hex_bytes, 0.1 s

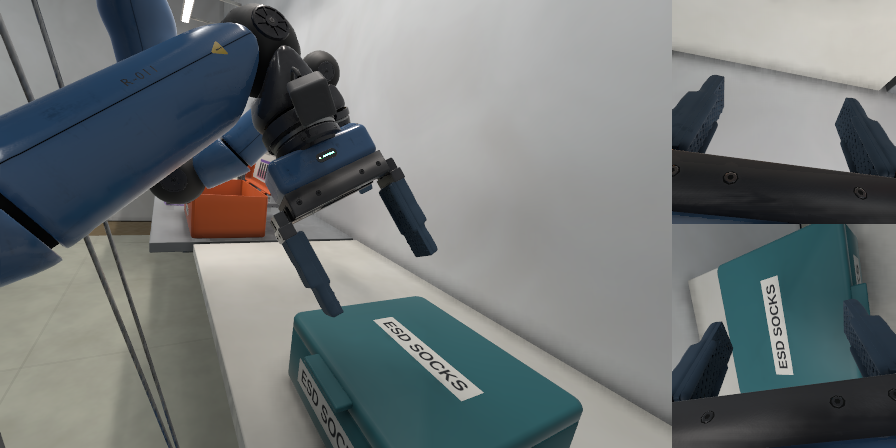R 49 101 270, 58 78 -22, -78 47 -42, 94. L 41 65 699, 40 89 23, -49 -1 87, 94. Base. Camera 286, 3 23 97, 99 -13 0

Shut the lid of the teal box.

done
